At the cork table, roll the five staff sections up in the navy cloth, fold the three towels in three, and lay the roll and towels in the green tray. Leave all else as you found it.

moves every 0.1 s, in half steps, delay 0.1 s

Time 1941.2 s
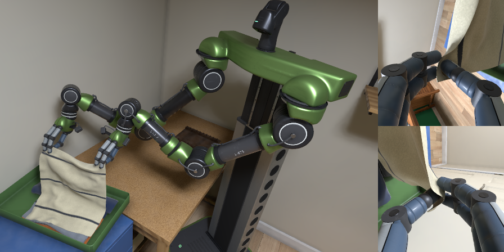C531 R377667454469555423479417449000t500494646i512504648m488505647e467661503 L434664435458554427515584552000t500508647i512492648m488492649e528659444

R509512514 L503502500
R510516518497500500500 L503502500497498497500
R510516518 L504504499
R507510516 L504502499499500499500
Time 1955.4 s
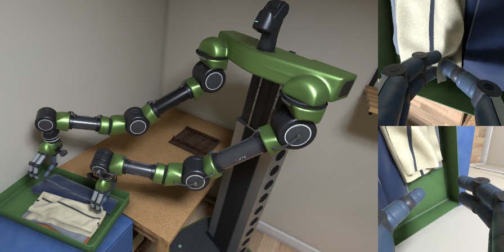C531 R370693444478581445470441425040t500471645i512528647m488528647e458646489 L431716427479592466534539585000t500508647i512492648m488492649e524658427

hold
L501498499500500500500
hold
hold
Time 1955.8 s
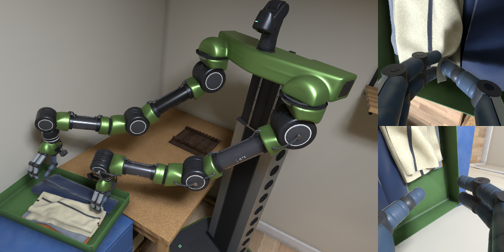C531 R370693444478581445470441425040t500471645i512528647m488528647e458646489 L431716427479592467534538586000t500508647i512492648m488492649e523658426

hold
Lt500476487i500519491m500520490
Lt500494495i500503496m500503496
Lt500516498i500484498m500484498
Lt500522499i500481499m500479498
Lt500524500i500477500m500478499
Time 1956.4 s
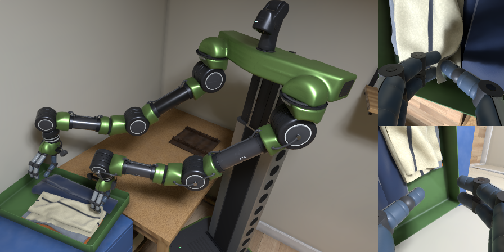C531 R370693444478581445470441425040t500471645i512528647m488528647e458646489 L431716427479592467534539586003t500510645i512490646m488490647e523658426

Lt500513500i500487500m500487500
Lt500505500i500494500m500495500
Li500499500
hold
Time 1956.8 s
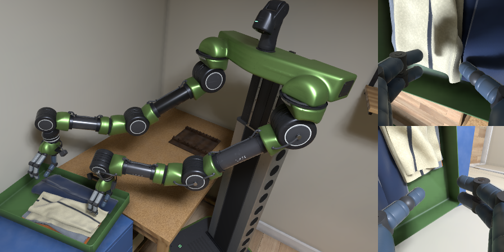C531 R370693444478581445470441425040t500471645i512528647m488528647e458646489 L431716427479592467534539586046t500532645i512469646m488469646e523658426

hold
L504498501
L506496503
L506494506
L506492508
L507490513
L510488516
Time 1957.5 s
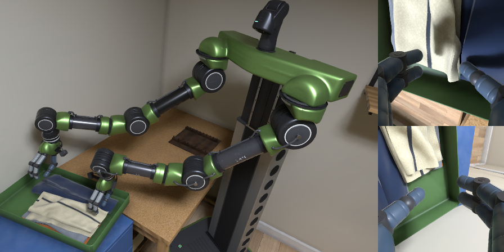C531 R370693444478581445470441425040t500471645i512528647m488528647e458646489 L431715428479592467534539586046t500532645i512469646m488469646e524658427

L510484516
L509482514
L507480513
L506480508
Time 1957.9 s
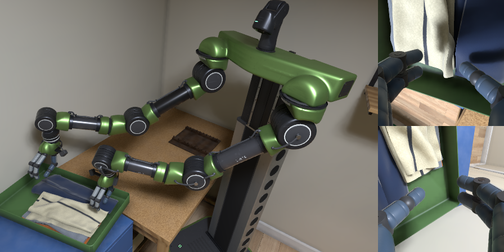C531 R370693444478581445470441425040t500471645i512528647m488528647e458646489 L432713430479592467534539586046t500532645i512469646m488469646e524659428

L504478507499500501500
L504478504
L504476504
L504474504
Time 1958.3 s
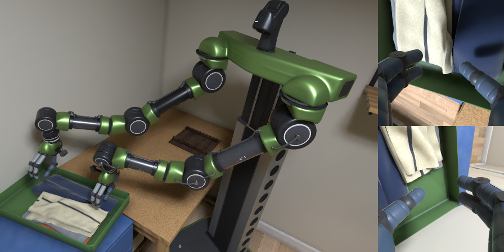C531 R370693444478581445470441425040t500471645i512528647m488528647e458646489 L432710432479592466534539585046t500532645i512469646m488469646e525659429

L503474503
L503474503497500500500
L501474501
L501476501
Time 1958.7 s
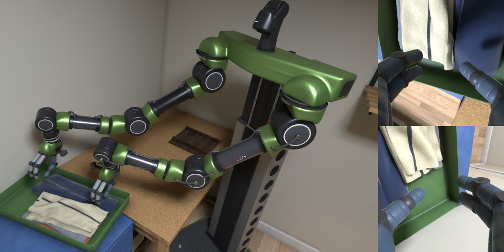C531 R370693444478581445470441425040t500471645i512528647m488528647e458646489 L432705432478591466534540585046t500532645i512469646m488469646e524658429

L501476501
L501476501499500501500
L501474501
L500474500
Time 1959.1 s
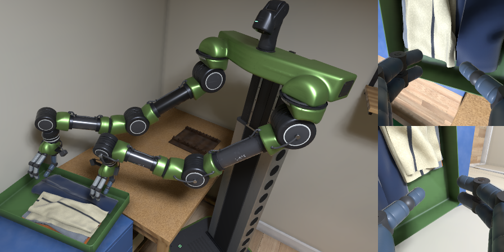C531 R370693444478581445470441425040t500471645i512528647m488528647e458646489 L432701433478591465534541585046t500532645i512469646m488469646e524658430

L500474500499500501500
L499476501497500500500
L499476501496500501500
L499476501
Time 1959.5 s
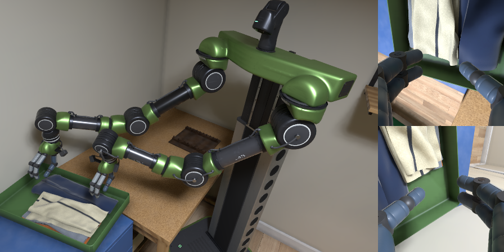C531 R370693444478581445470441425040t500471645i512528647m488528647e458646489 L431697433478591464534542584046t500532645i512469646m488469646e523656430

L497478500
L499478499499500501500
L499482499
L500486500
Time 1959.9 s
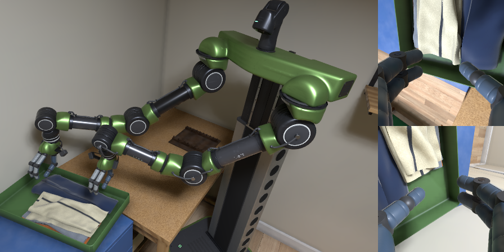C531 R370693444478581445470441425040t500471645i512528647m488528647e458646489 L431694433477590463534543584046t500532645i512469646m488469646e522655431

hold
hold
hold
R503496500 L503496497
R503488500e496486499 L503488497e496486499
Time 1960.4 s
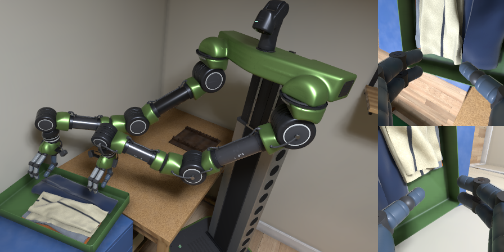C531 R370693444478581445470441425040t500471645i512528647m488528647e458646489 L430693433477590463534543584046t500532645i512469646m488469646e521655431

R503474500e496470499 L503474497e496472499
R504454499e496454499 L503456500e497456500
R504440499e496444499 L504442501e494444500
R506434500e496440499 L504436501e494440500
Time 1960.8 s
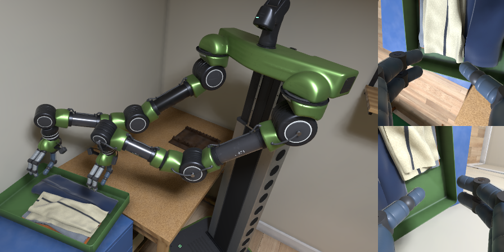C531 R370688444478581445470441425040t500471645i512528647m488528647e458643489 L430688433477590463534543584046t500532645i512469646m488469646e521652431

R504436501e496438499 L504438499e494440500
R503440500e496438499 L504440499e496440499
R503444500e496438499 L504444499e496442499
R503444500e496440499 L503446500e497442500
